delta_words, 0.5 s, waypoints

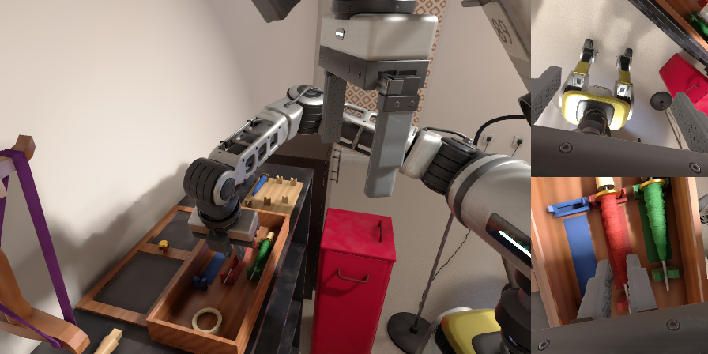R -61 417 475, 10 94 34, 96 0 -27, 16. L 84 123 283, 0 100 0, -14 0 99, 110. Base. Camera 469, 0 47 88, 100 0 0

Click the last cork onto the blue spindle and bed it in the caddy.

R left 17 up 51 away 76 tipaway 1 cw 1 tipright 2 open 12 L right 0
